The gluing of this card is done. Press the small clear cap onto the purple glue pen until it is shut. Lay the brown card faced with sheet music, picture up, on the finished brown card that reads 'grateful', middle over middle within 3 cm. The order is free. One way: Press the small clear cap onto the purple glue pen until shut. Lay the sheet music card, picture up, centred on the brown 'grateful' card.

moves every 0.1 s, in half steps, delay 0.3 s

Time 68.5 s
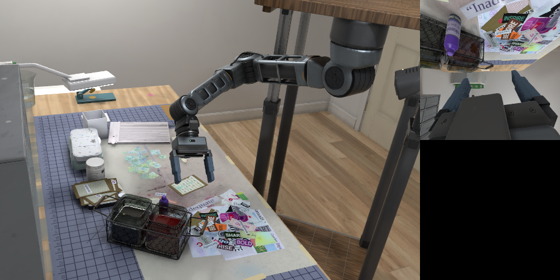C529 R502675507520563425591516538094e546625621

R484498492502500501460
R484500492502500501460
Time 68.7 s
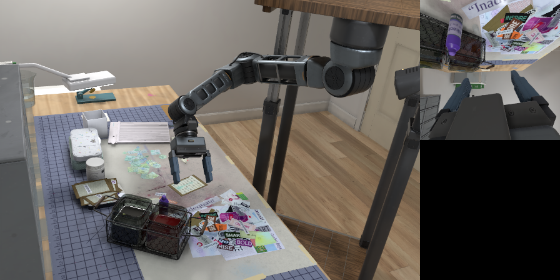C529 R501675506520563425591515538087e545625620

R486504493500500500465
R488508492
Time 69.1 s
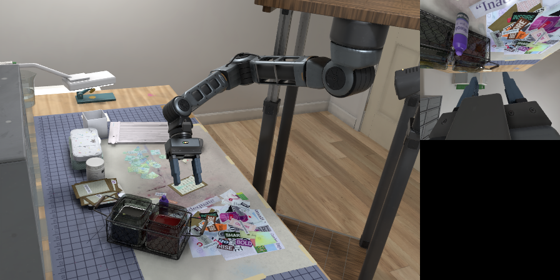C529 R497675504520564426591515538051e542625617

R495550496
R498554499e501526489
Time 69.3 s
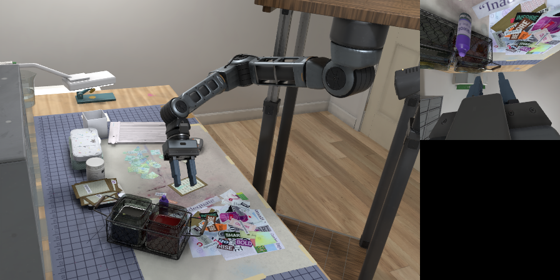C529 R495676503521564426591515538033e541626615

R502556501
R502556501
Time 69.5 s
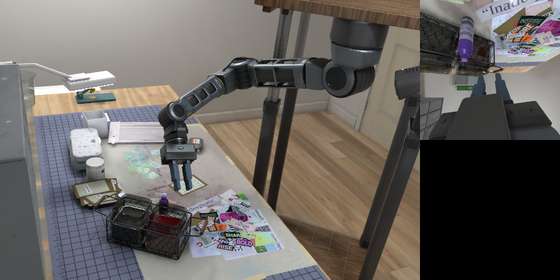C529 R494680503521564426591515538025e540629613

R502554501
R502550501
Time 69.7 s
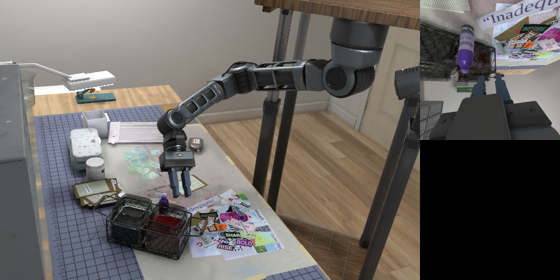C529 R494686502521563426591515538025e540632612

R500540500
R498530499
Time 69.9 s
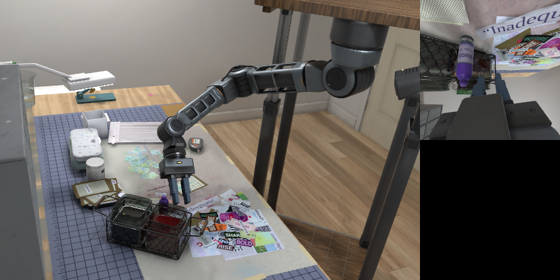C529 R494693502521564426591515538025e540636611

R500516500
hold
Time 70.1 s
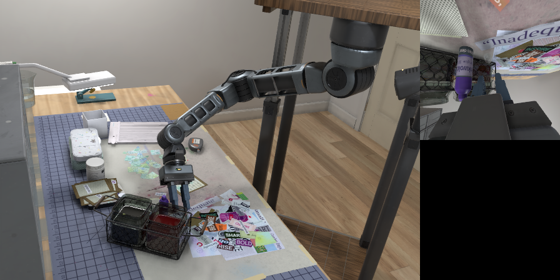C529 R494698502521563426591515538025e541639609

hold
hold
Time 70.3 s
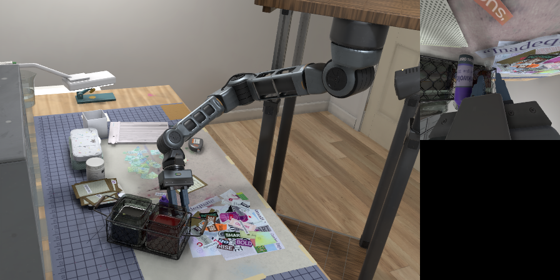C529 R493702502520564426591515538025e541642608

R502498501500502500500
R501502503500504500500
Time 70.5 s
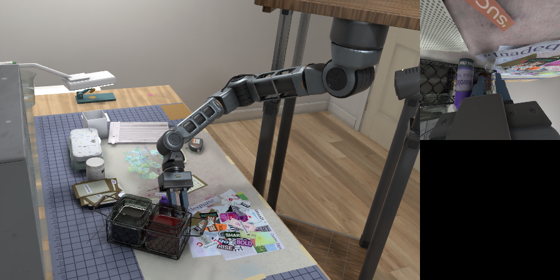C529 R493703502520564426591515538025e542642608

R501506503499506502500
R501508503
R502510501500502500500
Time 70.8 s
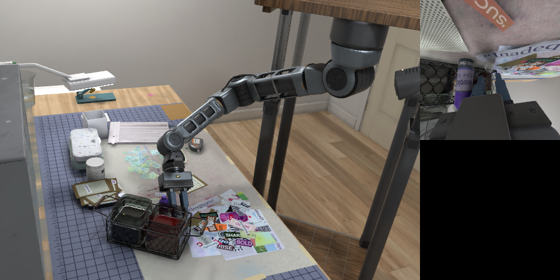C529 R493703502520564425592515537025e542642608

R502510501
R502508501
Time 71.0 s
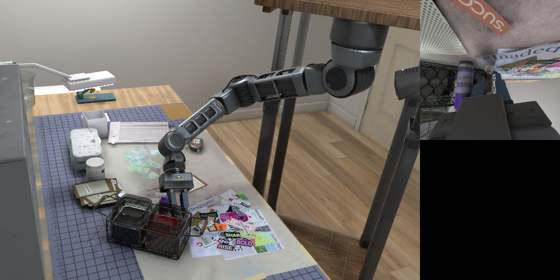C529 R493705502518564425592516535025e542643608

R501508503e498498499
R502508501e500498500
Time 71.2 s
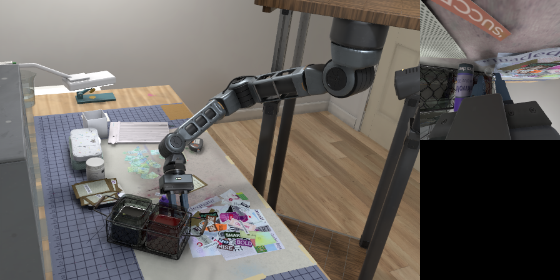C529 R493706502518564425592515535025e543644608

R502508501
R502508501
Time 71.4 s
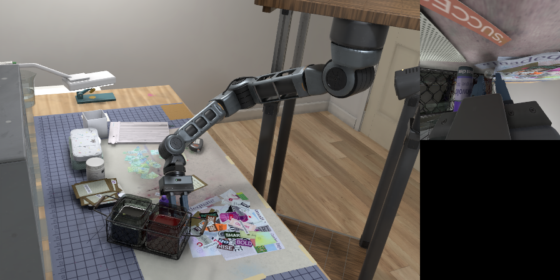C529 R493707502518564425592515535025e543644608

R502496501
hold
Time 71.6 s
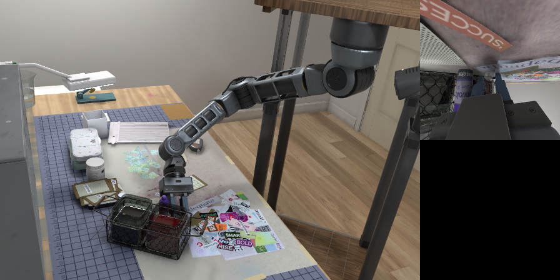C529 R493708502518564425592515535025e543644608

hold
hold
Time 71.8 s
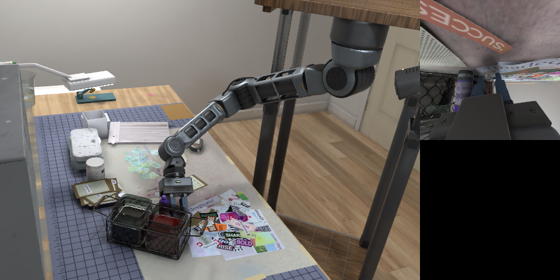C529 R493709502518563425593515535025e543645607

hold
hold
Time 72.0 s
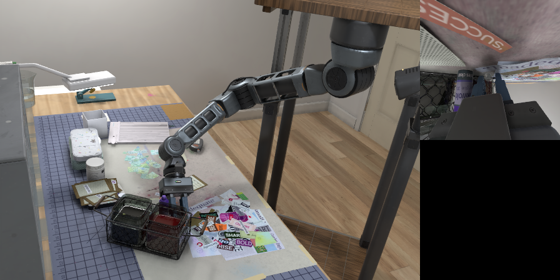C529 R493709502518564425592515535025e543645607

R502496501500500500475
hold
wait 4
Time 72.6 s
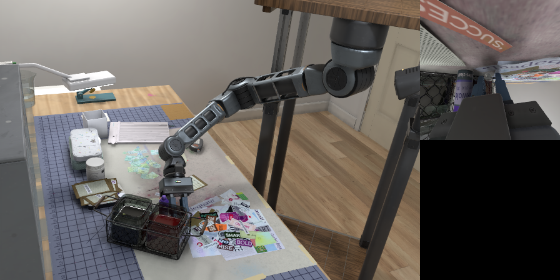C529 R493708502518564425592515535025e543644607

hold
hold
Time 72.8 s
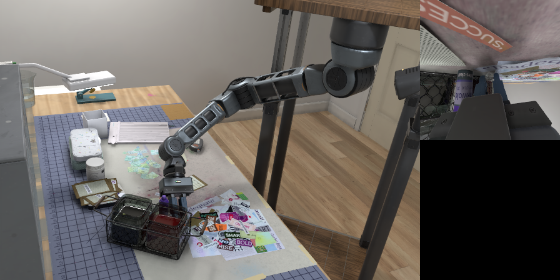C529 R493708502518564425592515535017e543644607

R505474504
R505450507
R505426513
R503414517501500503500e498446530
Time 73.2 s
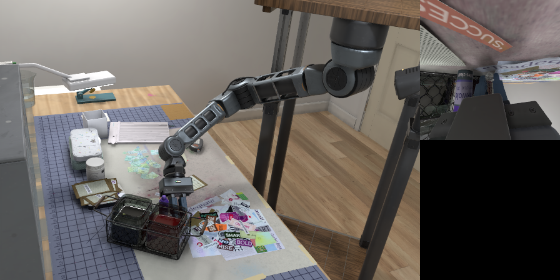C529 R493708502518564425592515535017e543644607

R499406520510494512500e484416528
R495406515523488522500
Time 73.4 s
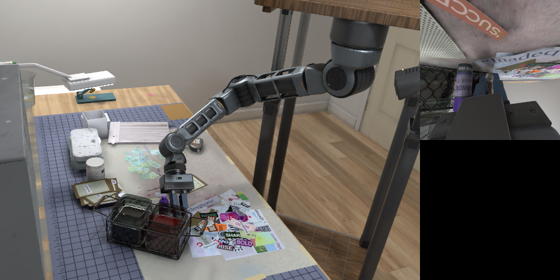C529 R493704503518564425593515535017e543642609

R491422509533480532500
R488442505539476539500
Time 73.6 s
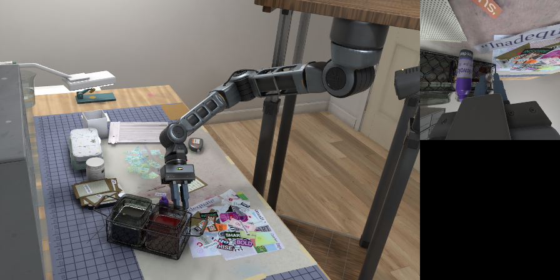C529 R494695504517564425592516535017e543637613

R488458503542476543500
R488464503542476543500e457376457
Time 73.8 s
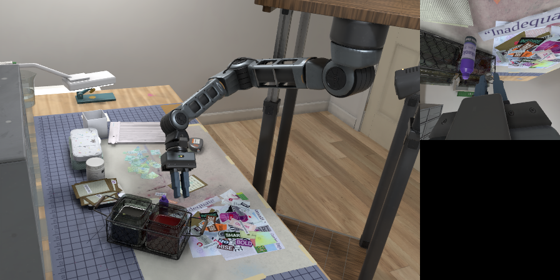C529 R493686506515571431590520540017e540625615

R488472503542476541500
R485478504542476543500
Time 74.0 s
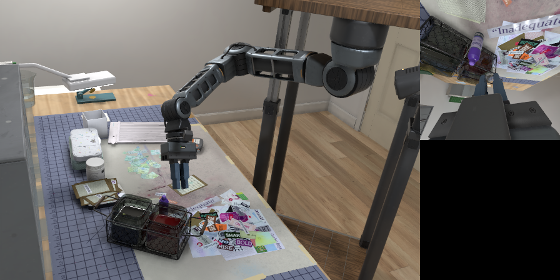C529 R492680506510582443583525550017e535612613

R483488503542476543500
R483492503543476543500
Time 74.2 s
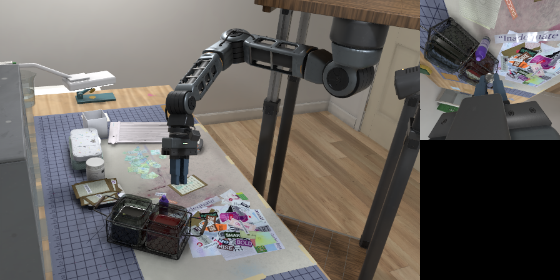C529 R490676506501590457574529561017e530599609

R484498501543476543500e468446420
R484504501542476543500e469460418
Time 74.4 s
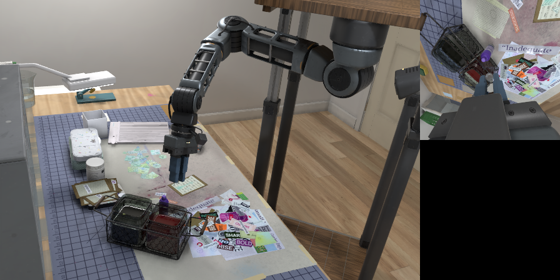C529 R489674506490595471563529572017e526589603

R484510501542476543500e469478418
R484512501542478541500e468496415
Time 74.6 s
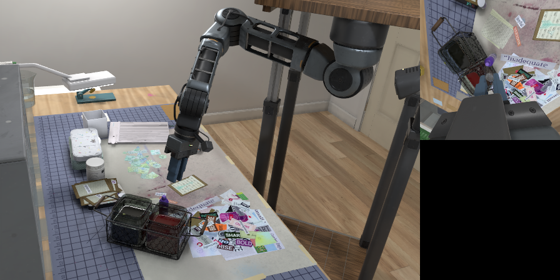C529 R487674507478596484552526581017e523582595

R486516497536480535500e472508422
R490520497528484529500e476532444
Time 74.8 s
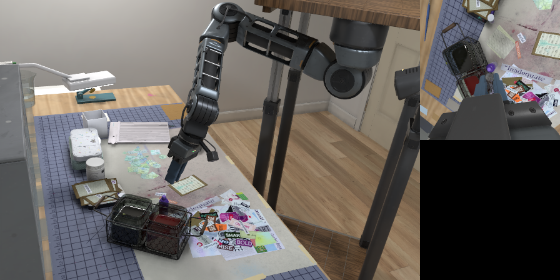C529 R485675506464593496541520589017e520578587

R496526500518490518500e484556474
R499530502511494510500e489554495
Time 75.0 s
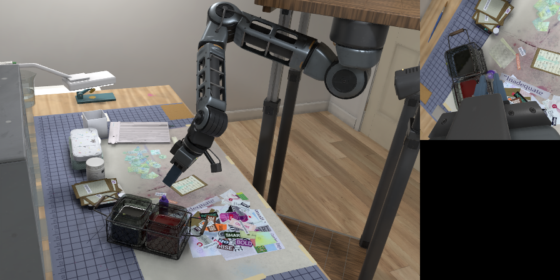C529 R483676506450586506531511594017e516577578

R502520501e495530497
hold
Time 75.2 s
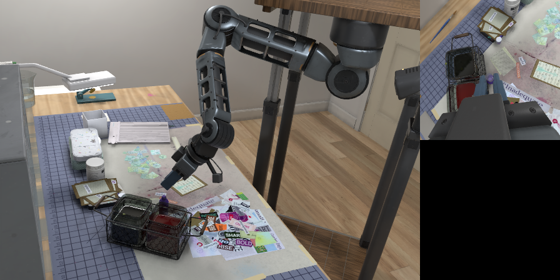C529 R481678506441580512525504597017e514580572

hold
hold
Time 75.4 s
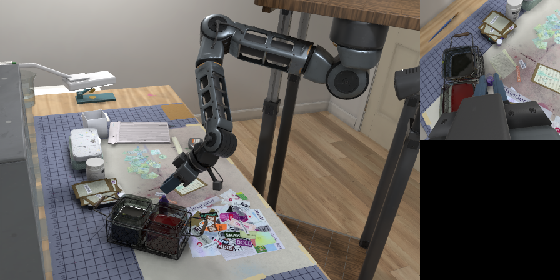C529 R481682506437577514522500597017e513586571

hold
hold
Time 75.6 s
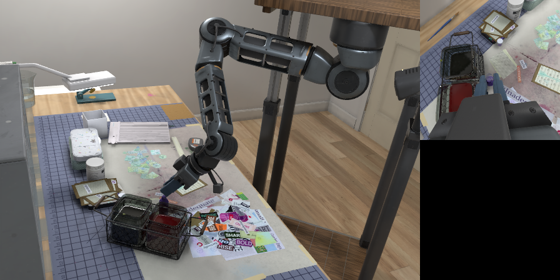C529 R481683506437576514522500598017e512587571

R499496502
hold
R501498503
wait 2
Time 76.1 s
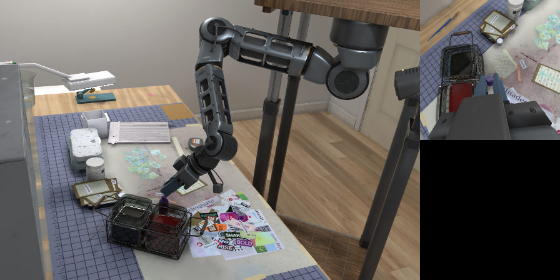C529 R481683506437576514522500598017e512587571

hold
R504498497
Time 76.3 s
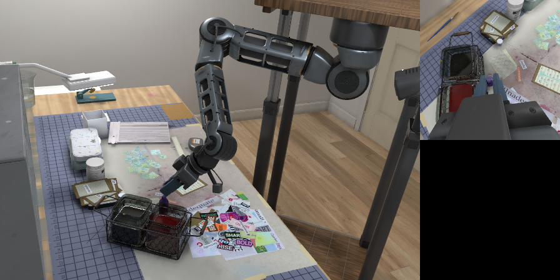C529 R481683506437576514522500598017e512587571

R505502494
R505504494
R503504499
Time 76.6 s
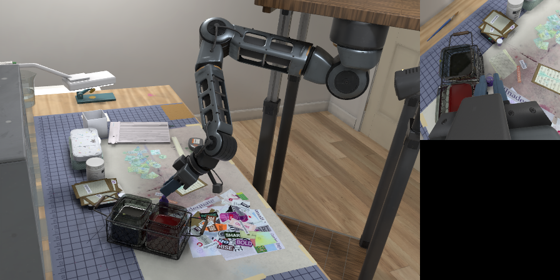C529 R481683506437576514522500598017e512587571

R502502501
R502504501
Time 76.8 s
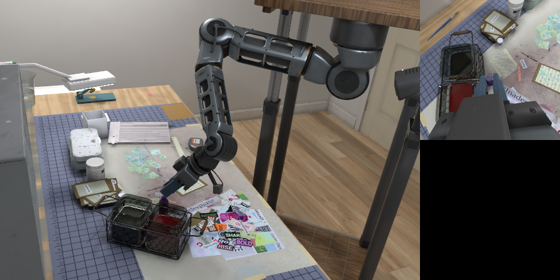C529 R481684505437576514522500598017e512587570

R502504501
R501504503
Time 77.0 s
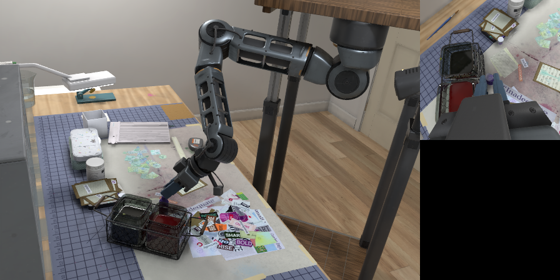C529 R481685505437576514522500598017e512588570

R499500502499500497500
R496498503498500495500
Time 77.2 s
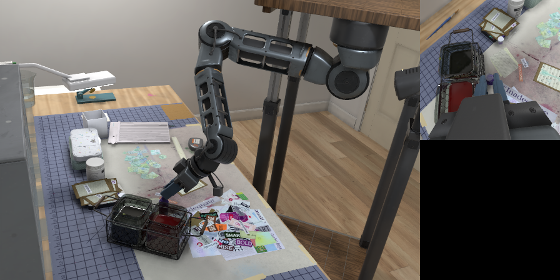C529 R481685505437576514522500598017e512589570

R496498503497500488500
R496498503495500478500e506484519
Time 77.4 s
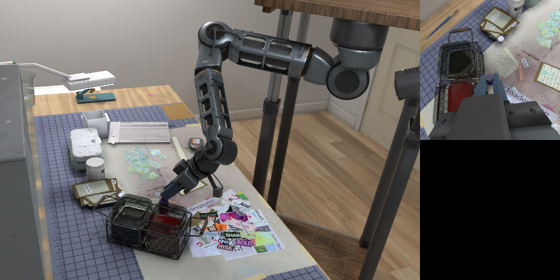C529 R481686505437576514522500598017e512590570

R498500504493500470500
R499500502492500467500
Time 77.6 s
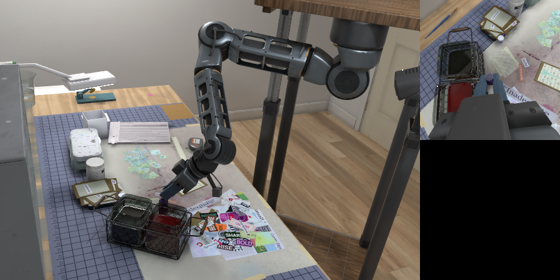C529 R481686505438578514522500598017e512589570

R501502503493500468500
R502502501495500473500e504494511
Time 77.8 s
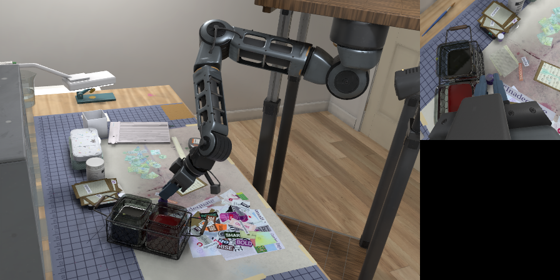C529 R480686505444582513522500598017e513588572

R505502503495500482500
R509502500498500495500
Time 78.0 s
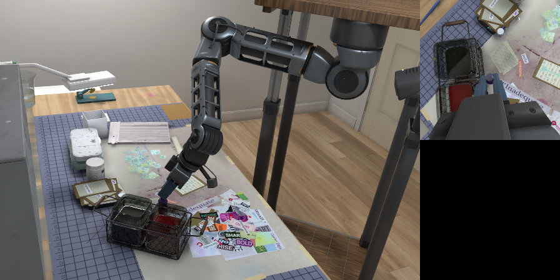C529 R480686505454588510522500598017e514586575

R509502500502500505500
R509502500504500515500
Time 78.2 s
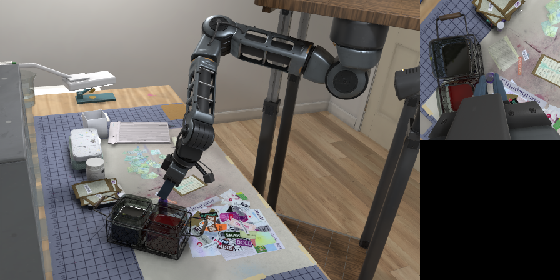C529 R480686505463593508522500598017e514586576

R508502502506500521500
R507504504507500528500e492506476
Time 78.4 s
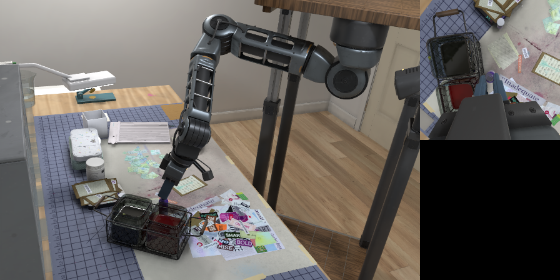C529 R480686505466594507522501598017e514586577

R504502502507500530500
R503500499506500529500
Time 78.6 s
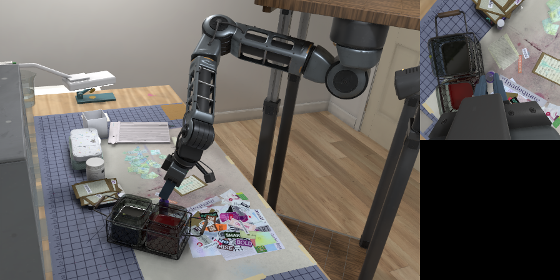C529 R481686505461592508522501598017e514586576

R501500498506500525500
R502500501503500517500
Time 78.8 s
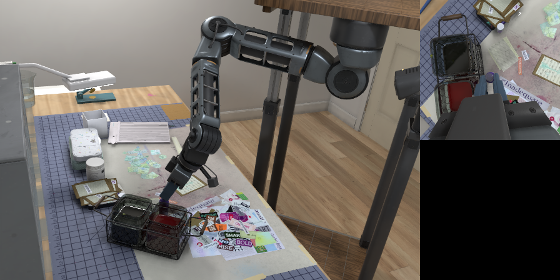C529 R481687505453587511522500598017e513586574

R501502503502500510500
hold
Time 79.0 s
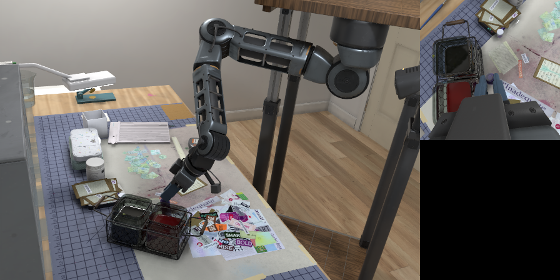C529 R481687505444582513522500597017e512588571

hold
hold
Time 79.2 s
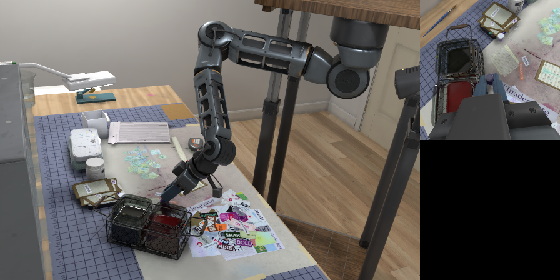C529 R482687505438578514522500598017e512590569

hold
R504500502
